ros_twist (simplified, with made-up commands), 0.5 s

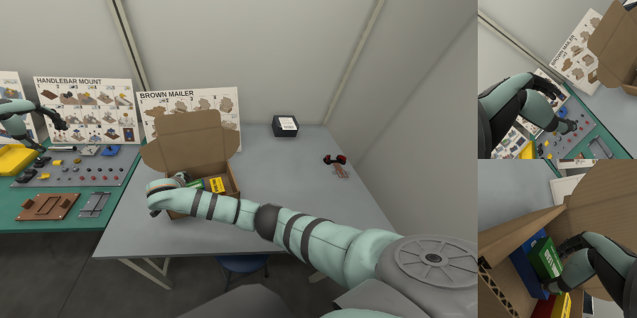R 535 -25 852, 10 -47 -88, 99 3 10, 42, tips 10 9 104, 18 63 106, 4 64 105. L 557 233 1138, 14 -7 -99, -89 42 -16, 52, tips 13 -7 105, 18 -72 106, 4 -72 105. Base. Head -22 40. Camera 127 -30 1391, 64 -29 -71, -37 -93 4

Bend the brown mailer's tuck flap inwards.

right_twist: {linear: {x: 0.001, y: -0.002, z: -0.001}, angular: {x: 0.00, y: 0.00, z: 0.00}}
right_gripper: {position: 0.059}
right_thumb: {thumb_x: 0.006, thumb_y: -0.010, thumb_z: 0.000}
right_index: {index_x: -0.002, index_y: 0.022, index_z: 0.000}
right_middle: {middle_x: 0.000, middle_y: 0.022, middle_z: 0.000}
left_twist: {linear: {x: 0.000, y: 0.000, z: 0.000}, angular: {x: 0.00, y: 0.00, z: 0.00}}
left_gripper: {position: 0.052}
left_thumb: {thumb_x: 0.000, thumb_y: 0.000, thumb_z: 0.000}
left_index: {index_x: 0.000, index_y: 0.000, index_z: 0.000}
left_middle: {middle_x: 0.000, middle_y: 0.000, middle_z: 0.000}
cmd_vel: {linear: {x: 0.000, y: 0.000}, angular: {z: 0.000}}
head: {pan: 0.00, tilt: 0.00}
